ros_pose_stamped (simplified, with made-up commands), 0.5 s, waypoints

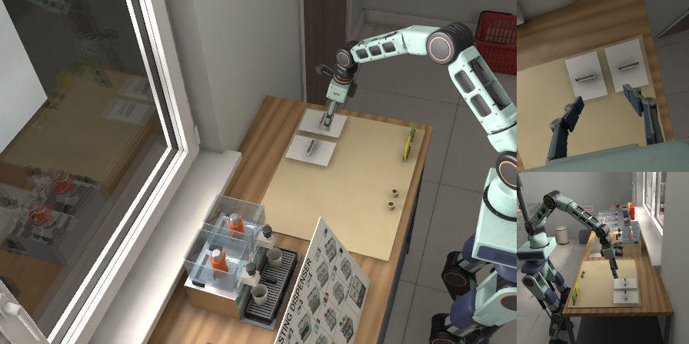R 620 -272 151, 21 0 -98, 0 -100 0, 90. Base. Camera 203 1161 1583, 30 -59 -75, -93 -36 -8
pose: {position: {x: 0.6199, y: -0.2721, z: 0.1513}, orientation: {x: -0.995, y: 0.001, z: -0.104, w: 0.001}}
gripper: {position: 0.0897}
base: {forward: 0.0000, left: 0.0000, turn_left: 0.000}

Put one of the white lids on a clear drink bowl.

pose: {position: {x: 0.6693, y: -0.3633, z: 0.0935}, orientation: {x: -0.990, y: 0.003, z: -0.143, w: 0.001}}
